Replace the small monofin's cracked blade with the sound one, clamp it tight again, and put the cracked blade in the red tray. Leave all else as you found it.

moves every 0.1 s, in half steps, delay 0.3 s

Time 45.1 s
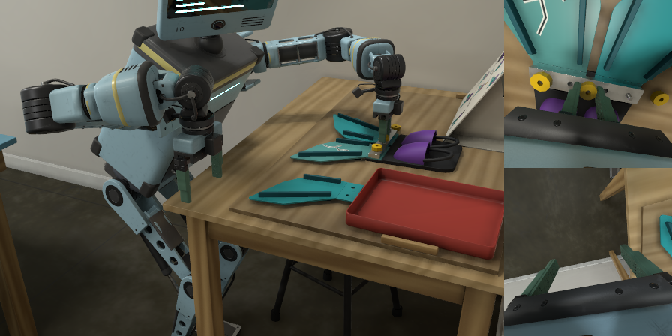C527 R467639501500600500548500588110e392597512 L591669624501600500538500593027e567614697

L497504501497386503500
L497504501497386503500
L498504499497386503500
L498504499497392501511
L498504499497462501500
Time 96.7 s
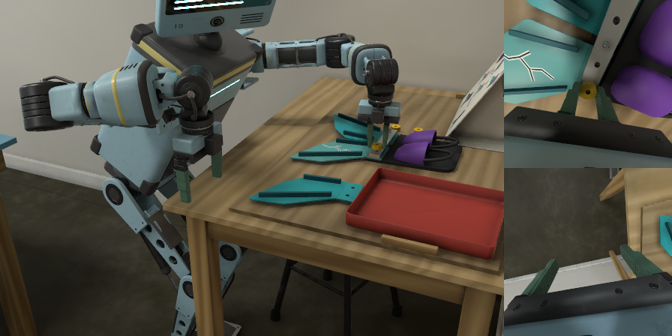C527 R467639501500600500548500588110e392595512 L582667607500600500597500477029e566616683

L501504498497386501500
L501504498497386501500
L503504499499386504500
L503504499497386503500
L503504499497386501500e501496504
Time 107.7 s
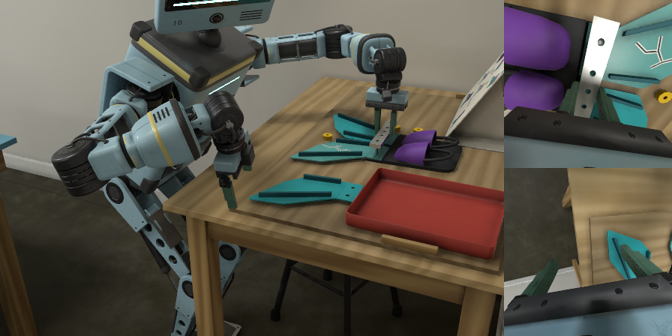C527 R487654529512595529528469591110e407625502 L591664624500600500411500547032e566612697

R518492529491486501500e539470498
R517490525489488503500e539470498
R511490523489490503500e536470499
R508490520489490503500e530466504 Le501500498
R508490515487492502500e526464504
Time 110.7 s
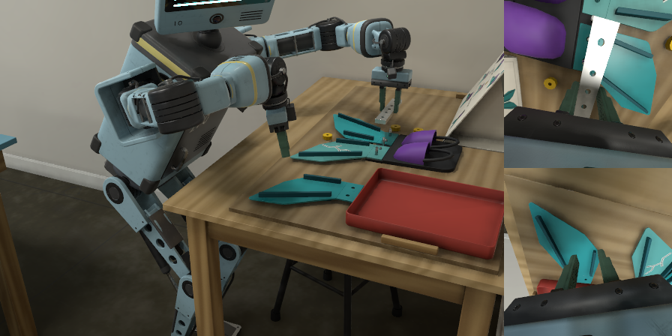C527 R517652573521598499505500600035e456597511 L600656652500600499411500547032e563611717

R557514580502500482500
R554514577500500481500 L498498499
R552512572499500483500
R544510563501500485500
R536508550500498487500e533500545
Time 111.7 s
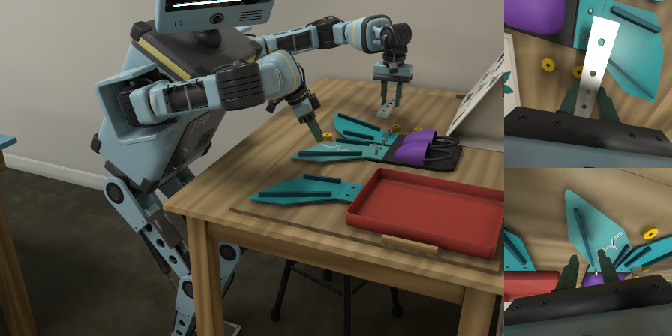C527 R543658608546589498504500600035e489596538 L603656661500600499411500547032e561611724

hold
R503520499500502500500
R505538497
R505544497
R503540499
R500532500
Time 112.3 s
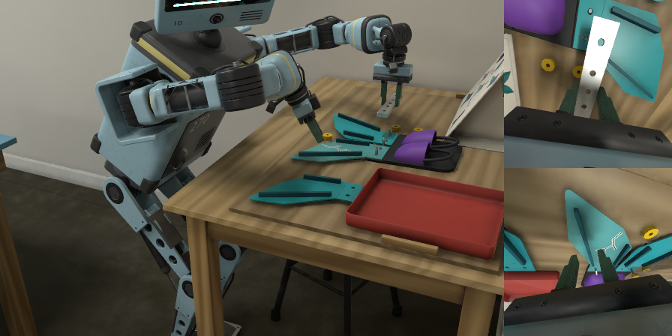C527 R543660608547588498505500600035e489597538 L603656661500600499411500547032e561611724

R500522500
R500512500
hold
hold
R500500500500500500466
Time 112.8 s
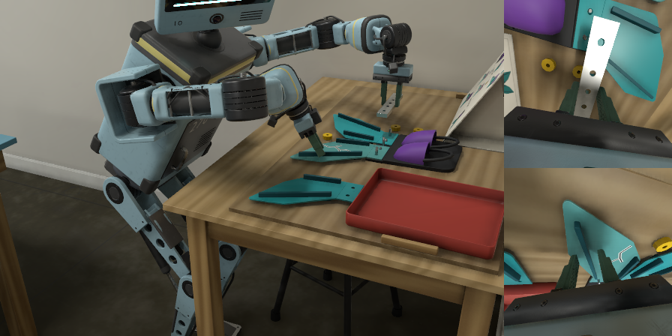C527 R544669607547588498505500600035e491603538 L603656661500600499411500547032e561611724

hold
hold
hold
hold
hold
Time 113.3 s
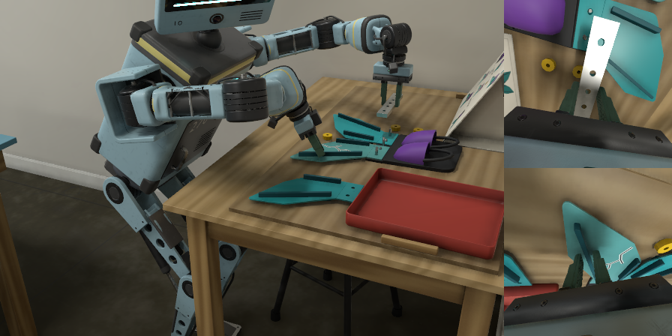C527 R544670607547588498505500600012e491604538 L603656660500600499411500547032e561611724

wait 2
R500482500e497482503
R500466500
R500456500
R500460500
R500474500
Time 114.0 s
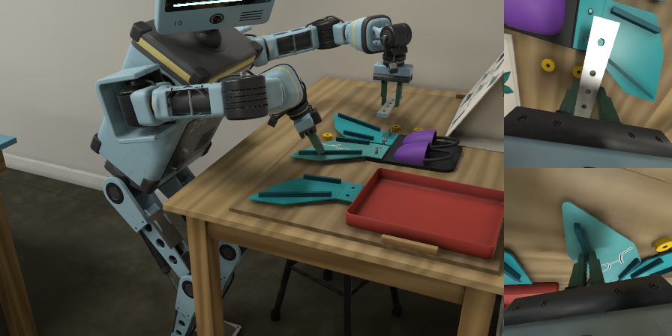C527 R544668607546589498505500600007e491603539 L603656660500600500411500547032e561611724

hold
hold
R489482475
R479466449501502498500
R488462422e446484442
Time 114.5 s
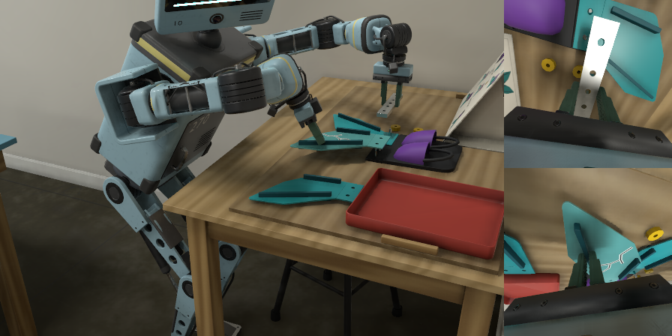C527 R544661607546589498505500600007e489598538 L603656661500600499411500547032e561611724

R509470410e443488443
R534484406
R553494410
R562498411
R562498411
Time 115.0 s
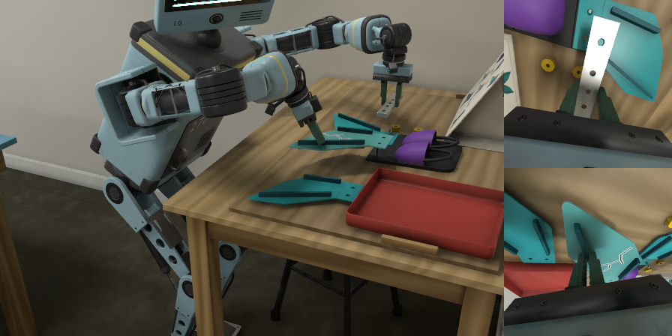C527 R543654590547588498506500600007e479596527 L603656660500600499411500547032e561611724

R562498411499502497500e488514485
R562498411e494512492
R563498413e499514496
R561502413501502498500e506516500
R562506411
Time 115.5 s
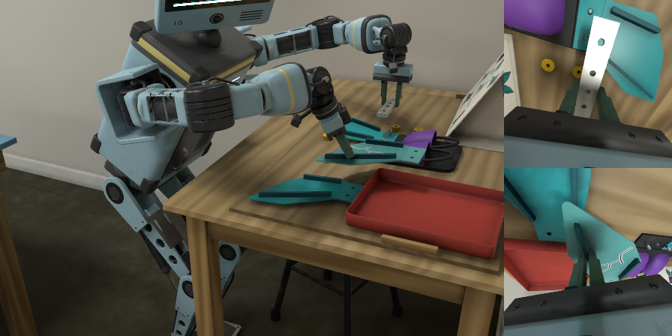C527 R559654565546589497506500600007e472601520 L603656660500600499411500547032e561611724

R561512413 L500498500
R560516417
R556520422
R546518433499502497500
R536514449e523514518
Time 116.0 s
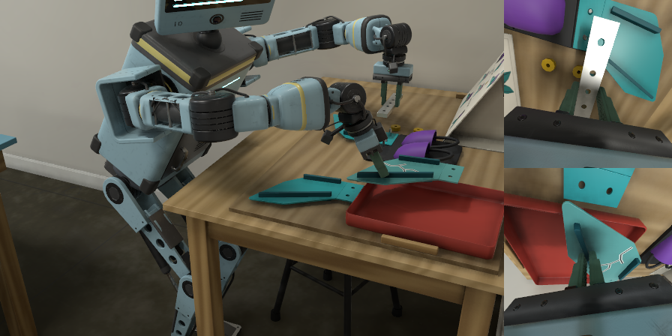C527 R574656541546589497507499600007e474606520 L603656660500600500411500547032e561612724

R522506473e515502513 Le501492498
hold
hold
hold
R500498500
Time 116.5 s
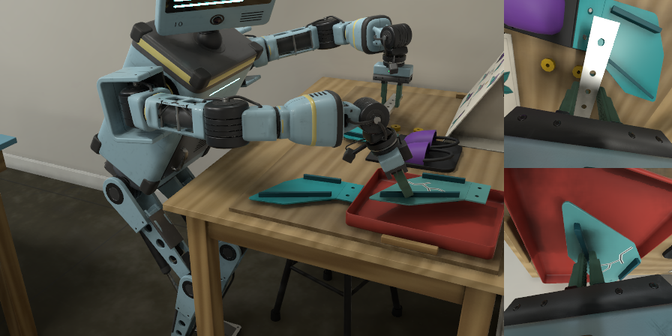C527 R584660527547588496508500600007e481612524 L603655660500600500411500547032e561611724

hold
R500496500
hold
hold
R500498500
hold
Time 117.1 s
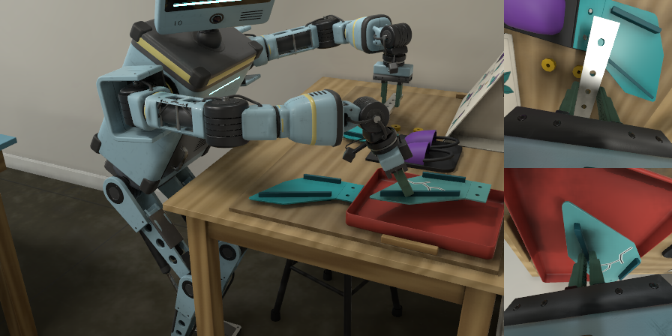C527 R584660527547588496508500600007e481611524 L603656660500600499411500547032e561611724

hold
R494504481501500503500
R491512465501500504500
R493528470
R497538489
R501536498
R499526502
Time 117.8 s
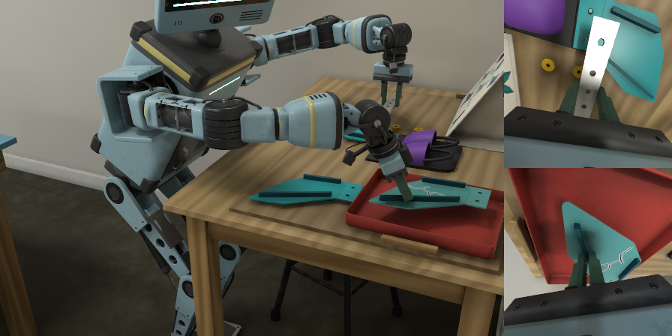C527 R582661522545589497508500600007e481612524 L603656660500600499411500547032e561611724

R500512500
R500504500
hold
hold
hold
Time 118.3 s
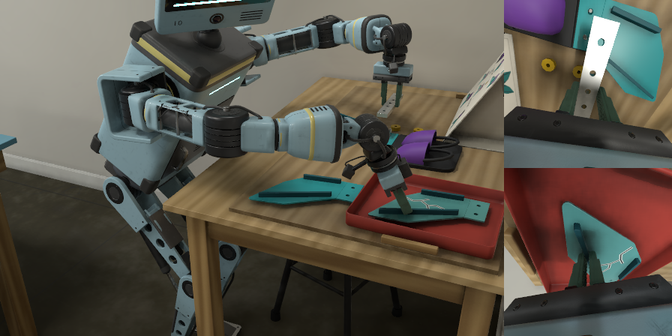C527 R582669521545589496508500600007e480617523 L603656661500600499411500547032e561611724

hold
R498502499
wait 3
R500500500499500502527
hold
R499500502
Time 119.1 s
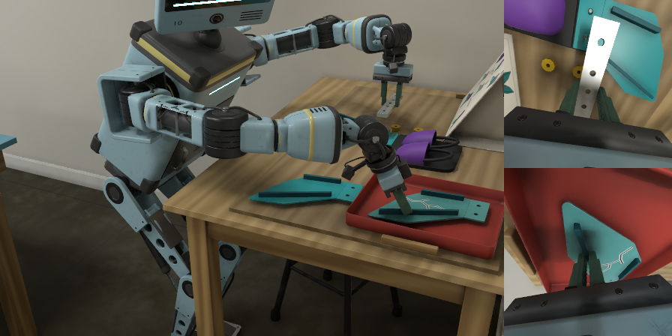C527 R582669521545589497508500600007e480617523 L603656660500600499411500547032e561611724

hold
R500496500499496502500
R499476502500470506500
R498452506498442512500
R483446513497422516500
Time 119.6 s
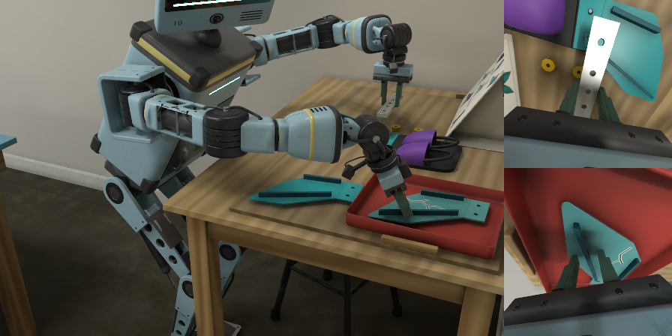C527 R582669522545589496507500600034e480617523 L603656661500600499411500547032e561611724

R465452524492408518500
R448464529487400519500e516474527
R434480535484394518500e504476508
R424494538480390515500e490484486
R421502535479388512500e477490475
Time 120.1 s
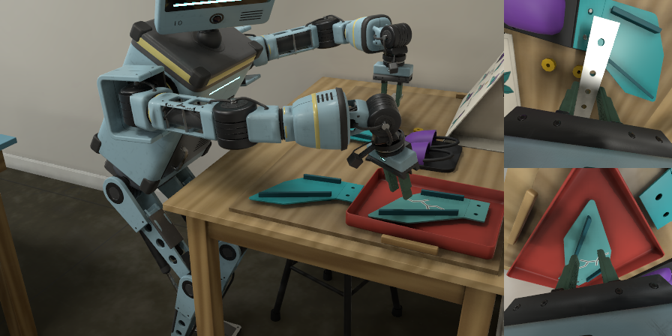C527 R577658526527595517446501584034e486614529 L603656661500600500411500547032e561611724

R423500533477388507500e468486468
R426498532477388501500e460486461
R426504532476388496500e453492457
R432500534478390490500e449490458
R434502535481390487500e443496456
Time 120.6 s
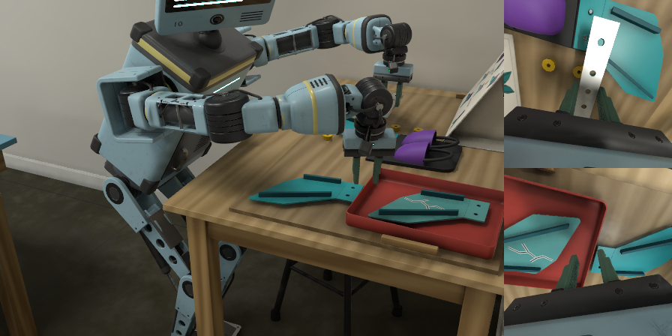C527 R558656536500599511400501497034e482609526 L603656660500600499411500547032e561611724

R435502535484390484500e439500456
R442508535489392482500e438508458
R452520530494400481500e441520461
R470520521497424484500
R486512510499462491500
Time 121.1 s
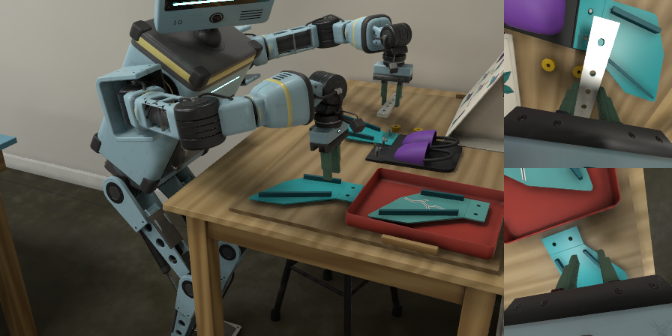C527 R540656545510599495452500412034e467607514 L603656661500600500411500547032e561610724

R497504503501490498500
hold
hold
R501520498
R502538494
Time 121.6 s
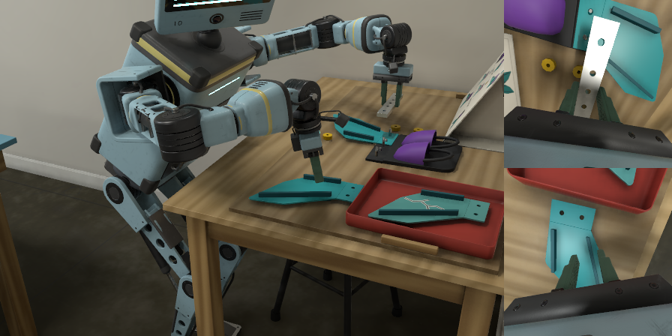C527 R535659549521598499495500400034e458611509 L603656661500600499411500546032e561611724

R502544494500502500500
R501538496
R501530498
R500524500
hold
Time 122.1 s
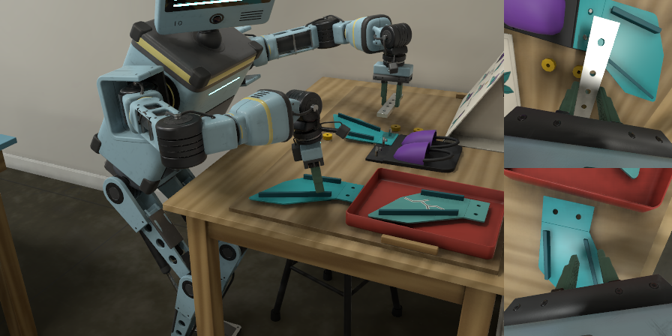C527 R535667548521598499494500400034e458614508 L603656660500600500411500547032e561611724

R500504500
hold
R500500500500500500466
hold
hold
hold
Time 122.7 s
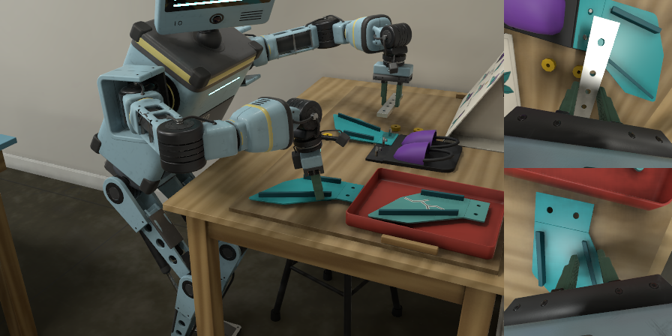C527 R535671548521598499494500400034e458617508 L603656661500600499411500547032e561611724

hold
hold
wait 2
R500478500
R501454503e501474503
R508436515e515460511
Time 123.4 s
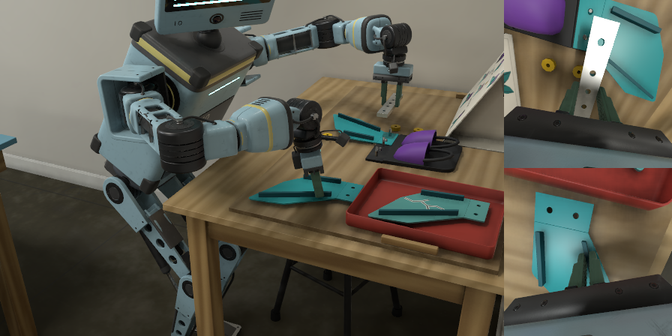C527 R535671548521598499494500400007e458617508 L603656660500600499411500547032e561611724

R518436535
R530458561
R539486579
R542502588
R544504589
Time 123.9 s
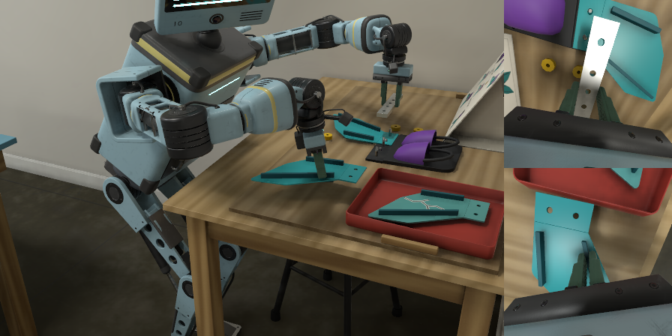C527 R538658553521598499494500400007e461610510 L603656660500600500411500547032e561611724

R544504589e568492561
R542504588e564492566
R542502588e561498569
R540504587e555500569
R538504580e549496569
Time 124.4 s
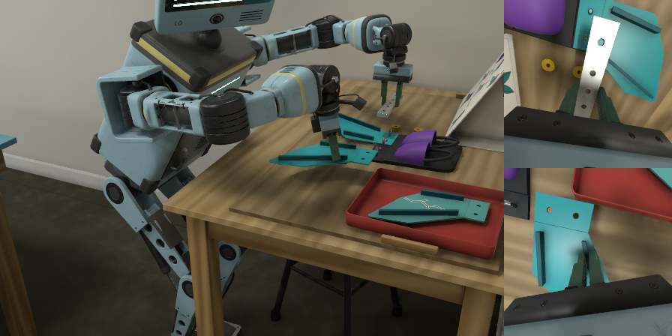C527 R550658577521598499494500400007e480609524 L603656660500600500411500547032e561611724

R535502571
R529500558
R521502543
R511502523
hold
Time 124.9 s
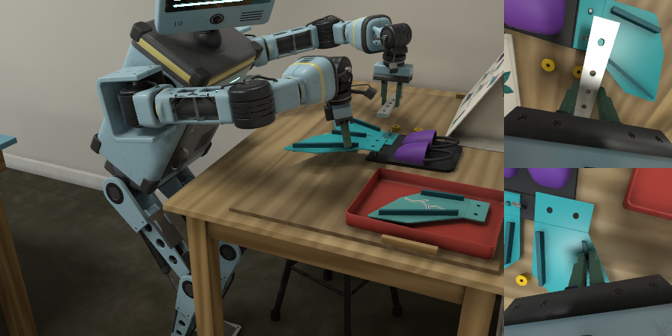C527 R561660598521598499494500400007e494608542 L603656661500600500411500547032e561611724

R500498500
hold
R499498502
R504504512501500503500
R510510520
R509512518
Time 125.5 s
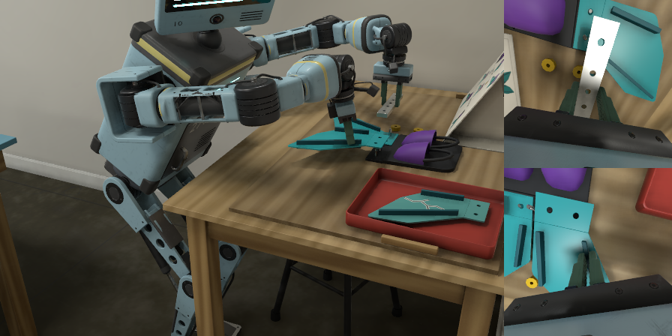C527 R563660602521598499494500400007e498609548 L603656660500600499411500547032e561611724

R505510510
R503510505
R501510503
R499508502
R499506502
